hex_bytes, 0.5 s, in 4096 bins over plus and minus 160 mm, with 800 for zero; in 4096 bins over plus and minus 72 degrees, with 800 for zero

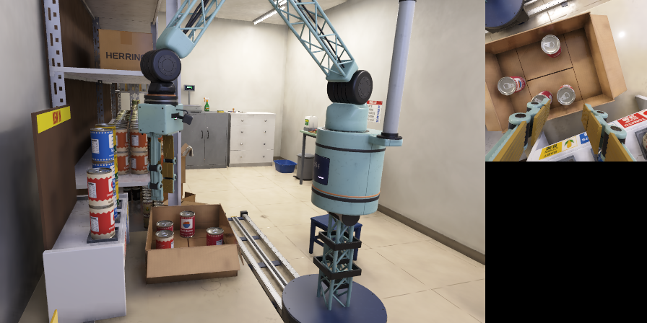R -218 280 900, 0 100 0, -21 1 -98, 60. Base. Camera 1244, 1 21 98, 100 -4 0

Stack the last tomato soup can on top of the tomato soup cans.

85C7FDBC0800800800A84800800800
